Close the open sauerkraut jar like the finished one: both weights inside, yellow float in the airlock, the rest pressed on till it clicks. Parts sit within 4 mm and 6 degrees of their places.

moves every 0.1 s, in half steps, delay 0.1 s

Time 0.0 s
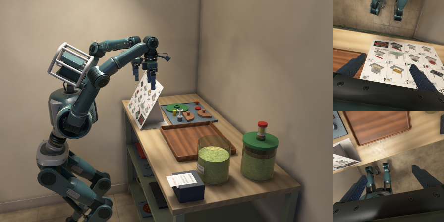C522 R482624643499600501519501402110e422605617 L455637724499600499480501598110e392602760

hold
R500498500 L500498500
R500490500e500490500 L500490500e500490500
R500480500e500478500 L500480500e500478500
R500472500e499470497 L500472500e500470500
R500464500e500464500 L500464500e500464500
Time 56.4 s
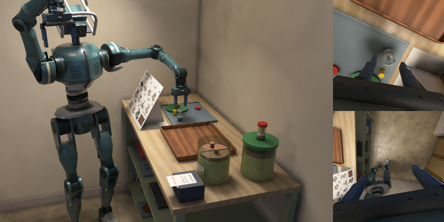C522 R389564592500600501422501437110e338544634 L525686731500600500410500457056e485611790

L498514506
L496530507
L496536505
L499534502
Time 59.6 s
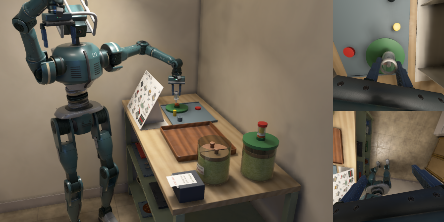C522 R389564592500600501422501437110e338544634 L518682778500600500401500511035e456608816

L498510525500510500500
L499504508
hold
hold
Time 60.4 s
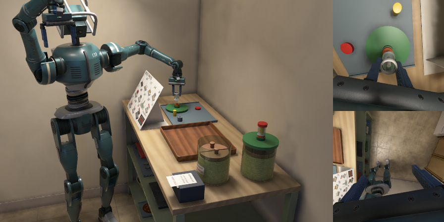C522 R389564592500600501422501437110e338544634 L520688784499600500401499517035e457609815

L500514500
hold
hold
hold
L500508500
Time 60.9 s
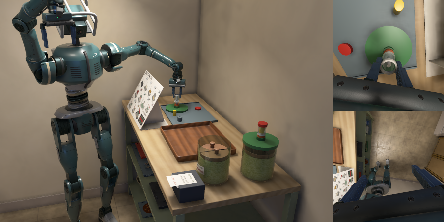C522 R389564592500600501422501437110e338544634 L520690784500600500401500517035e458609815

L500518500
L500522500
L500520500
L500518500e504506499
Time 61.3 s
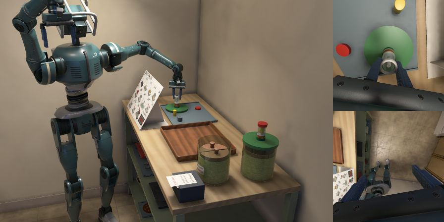C522 R389564592500600501422501437110e338544634 L521693784500600500401500517035e459609814

L500518500e504506499
L500524500e507504498
L500532500e509504497
L500538500e510504495
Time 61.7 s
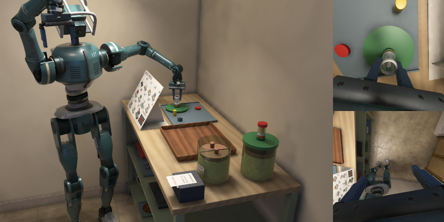C522 R388564592501600501422501437110e337544634 L521694784500600500401500517035e460609814

L500544500e513504494
L499544502499500502504e512504495
Le507506492
hold
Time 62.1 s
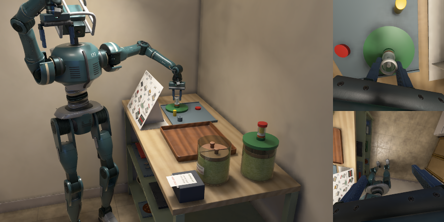C522 R388564592501600501422501437110e338544634 L520694784501600500401501516035e460610814

hold
hold
hold
hold
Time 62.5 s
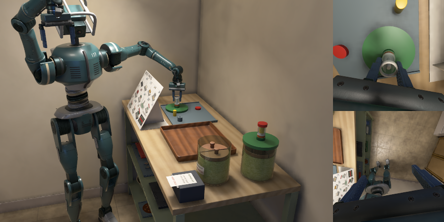C522 R388564592501600501422501437110e338544634 L520696784500600500401500516035e460610813

L501522503
L501514503
L499506502
L499498502
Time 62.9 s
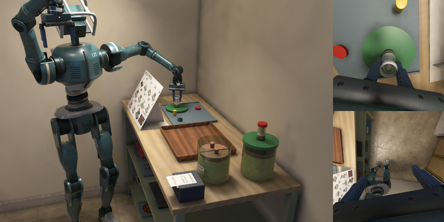C522 R389564592500600501422501437110e338544634 L520696784500600500401500516035e460610814

hold
L500498500
hold
hold
L500500500500500500517
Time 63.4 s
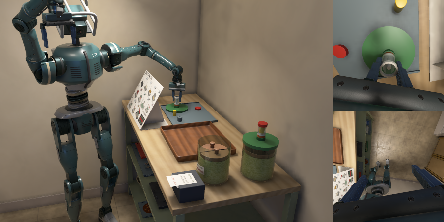C522 R389564592500600501422501437110e338544634 L520696784500600500401500517035e460610814

hold
hold
L500500500
hold
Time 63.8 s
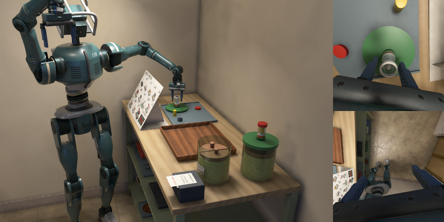C522 R389564592500600501422501437110e338544634 L520696784500600500401500517052e460609814

hold
L501480498500494500491
L499458491500486500500
L493452475500482500500
L491460455500478500500e499502502
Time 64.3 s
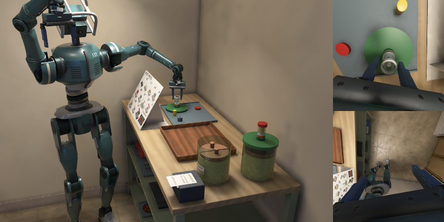C522 R389564592500600501422501437110e338544634 L520690783500600500400500510043e458608815

L488486431500474500500e516506490
L485514415500472500500e534504479
L483530408500470500500e545504472
L482536410500470500500e548504467
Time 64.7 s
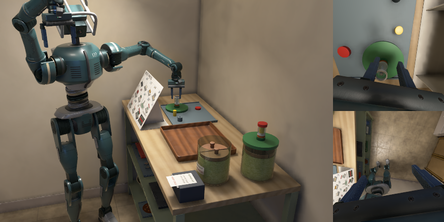C522 R389564592500600501422501437110e338544634 L517689767500600500401500490043e465609811

L486536432500476500500e541504469
L493534458500482500500
L496520480
hold
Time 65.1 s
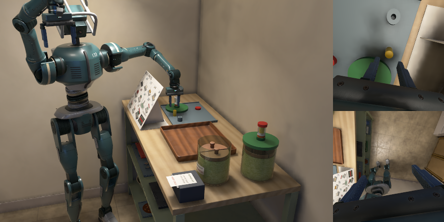C522 R389564592500600501422501437110e338544634 L515696754500600501404500474043e472610805

hold
hold
L507512498498500499500
L511526497
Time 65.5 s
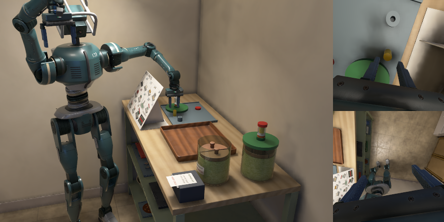C522 R389564592500600501422501437110e338544634 L515696753500600500404500474043e472610805

L507530498
L502526501
L500516500
hold
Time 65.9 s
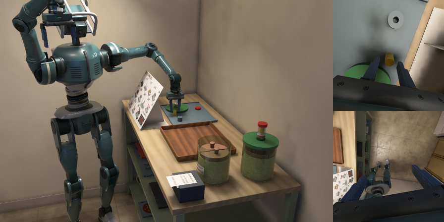C522 R389564592500600501422501437110e338544634 L516702753500600500404500474043e474611803

hold
hold
L500500500500500500478
hold
hold
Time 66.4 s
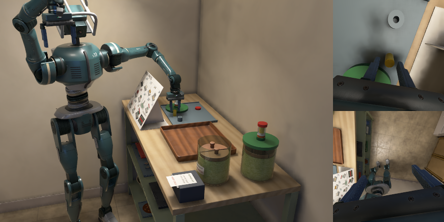C522 R389564592500600501422501437110e338544634 L516703753500600500404500474033e474611803

hold
hold
L500500500500500500497
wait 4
L500482500500502500500
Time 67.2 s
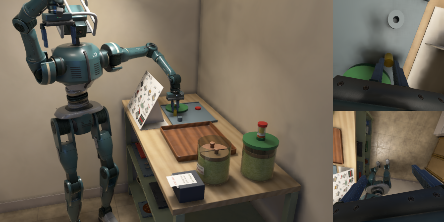C522 R389564592500600501422501437110e338544634 L516703753500600500404500474022e474611803

L499460502500506500500
L499436508500514500500
L501420515500522500500e470498528
L505416531500524500500e463502530
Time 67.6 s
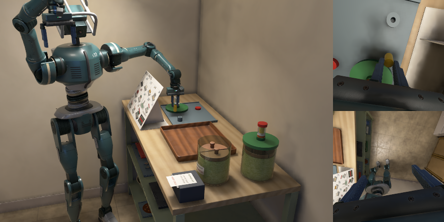C522 R389564592500600501422501437110e338544634 L516689755500600500401500484022e469610807

L508424549500524500500e461502530
L510442566499524502500e461500530
L512460580502524501500e460500525
L514476586502524501500
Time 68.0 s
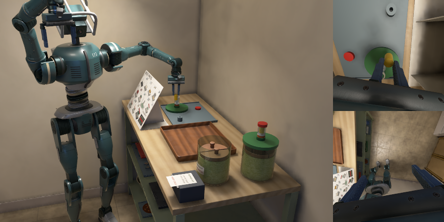C522 R389564592500600501422501437110e337544634 L518676769500600500400500502022e460610814

L513488584500524500500
L508500566500518500500
L506508542500512500500
L504508520
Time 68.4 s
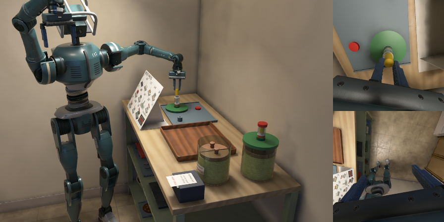C522 R389564592500600501422501437110e337544634 L520675783500600499401500516022e455609817

L502502507502502501500
L500500500
hold
L498502499
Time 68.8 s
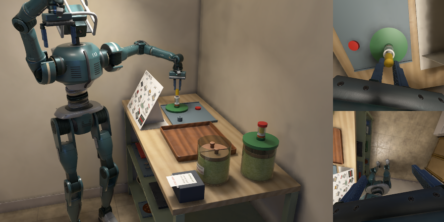C522 R389564592500600501422501437110e337544634 L521676784499600500401499517022e455609817

L498514499
L499526502
L500528500501500498500e502506501
L500528500e502506501
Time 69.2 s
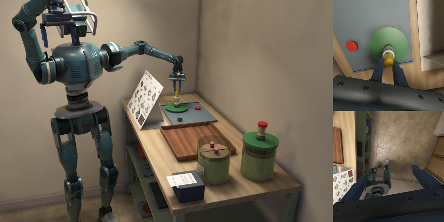C522 R389564592500600501422501437110e338544634 L520680784500600500401500517022e455610816

L500526500e504504499
L500524500e504502499
L500524500e507502498
L500524500e507502498
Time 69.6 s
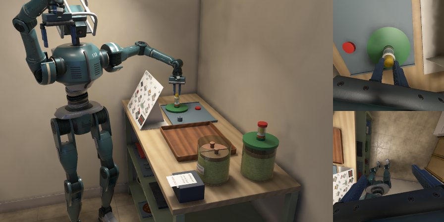C522 R389564592500600501422501437110e338544634 L520686784500600500401500517022e456610816

L500514500e501504496
hold
hold
hold
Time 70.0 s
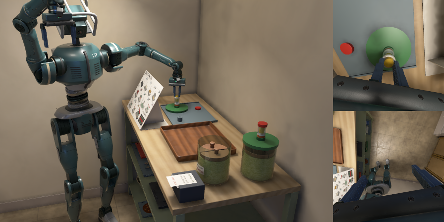C522 R389564592500600501422501437110e338544634 L520688784500600500401500517022e456611816

L500500500500500500517
hold
hold
hold
hold
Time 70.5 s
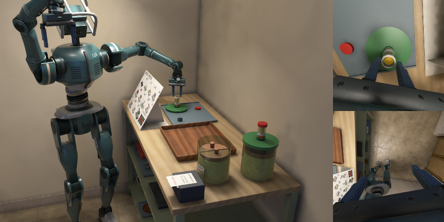C522 R389564592500600501422501437110e338544634 L520688784500600500401500517039e456611816

hold
L510484501500500500523
L523468501
L552468502
L581476503
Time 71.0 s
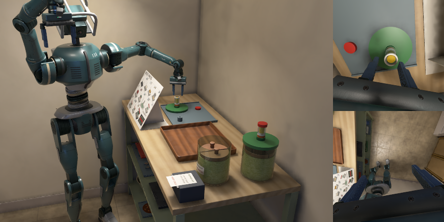C522 R389564592500600501422501437110e338544634 L524683784500600500401500517056e460610814

L596490503
L599504504
L593524505
L581546503
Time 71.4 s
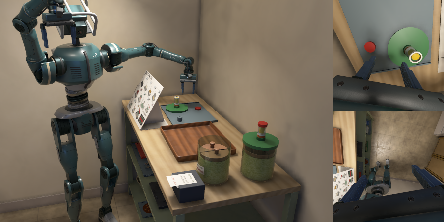C522 R389564592500600501422501437110e338544634 L545682785499600500401500517062e476611801

L562568503
L543582503
L524574504e535520438
L510554503e520516458
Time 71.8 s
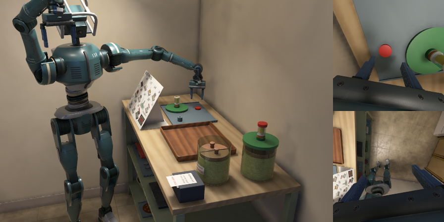C522 R389564592500600501422501437110e338544634 L557697786499600500401499517062e488615784

L501528503
L499510502
hold
hold
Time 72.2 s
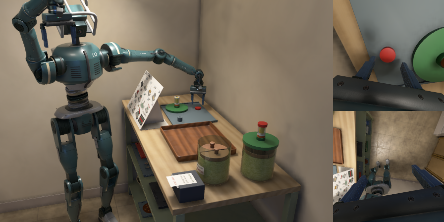C522 R389564592500600501422501437110e337544634 L557703786500600500401500517062e489616782

L505514491
L507530485
L504536487
L501532496
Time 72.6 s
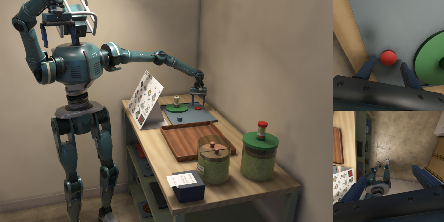C522 R389564592500600501422501437110e337544634 L558707784500600500401500517062e491620777

L500520500
hold
hold
hold
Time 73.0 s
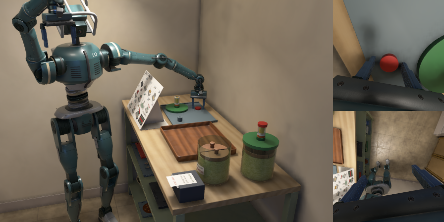C522 R389564592500600501422501437110e337544634 L558710784500600500401500517062e491623775

L500500500500500500470
hold
hold
hold
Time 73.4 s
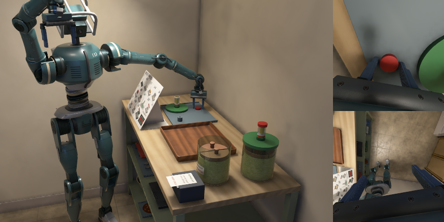C522 R389564592500600501422501437110e338544634 L558710784500600500401500517043e491623775

hold
hold
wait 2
L499480502
L497458501
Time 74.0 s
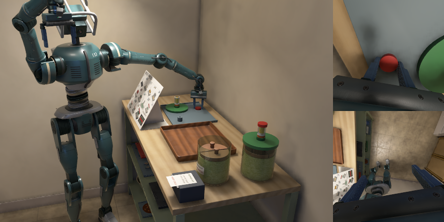C522 R389564592500600501422501437110e337544634 L558709784500600500401500517042e491621777

L491432501
L481416500
L463414503
L446426506
